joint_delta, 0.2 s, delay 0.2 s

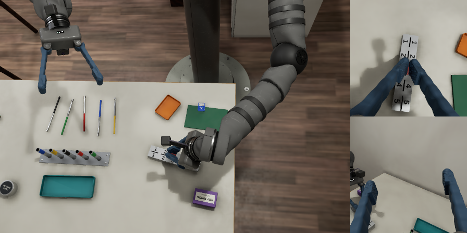R joints 61 62 -60 125 32 -32 -137, 619 -143 355, 81 58 -7, 56 -74 37, 124. L joints 59 23 -48 64 -130 101 -95, 655 96 64, 0 -56 -83, -100 1 -1, 0. Camera 873 296 1031, -32 -22 -92, -31 94 -12

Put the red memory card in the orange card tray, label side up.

L400567544789471454564499
